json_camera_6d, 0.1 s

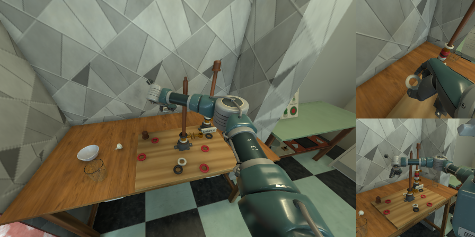R -74 -63 752, -27 48 84, 83 -33 45, 29, tips 16 15 124, 15 75 125, 7 45 62, -10 42 56, -22 42 51. Base. Head -25 35. Camera 611, 0 -81 -58
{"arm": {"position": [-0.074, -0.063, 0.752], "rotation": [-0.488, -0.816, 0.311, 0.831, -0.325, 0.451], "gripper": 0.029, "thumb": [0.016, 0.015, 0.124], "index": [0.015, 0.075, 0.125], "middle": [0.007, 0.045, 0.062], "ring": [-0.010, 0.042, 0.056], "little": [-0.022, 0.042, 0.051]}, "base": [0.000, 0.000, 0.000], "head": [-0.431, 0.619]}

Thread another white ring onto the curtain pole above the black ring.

{"arm": {"position": [-0.074, -0.107, 0.715], "rotation": [-0.536, -0.797, 0.280, 0.792, -0.358, 0.494], "gripper": 0.015, "thumb": [0.016, 0.025, 0.123], "index": [0.016, 0.066, 0.124], "middle": [0.007, 0.045, 0.062], "ring": [-0.010, 0.042, 0.057], "little": [-0.021, 0.042, 0.051]}, "base": [0.000, 0.000, 0.000], "head": [-0.431, 0.619]}
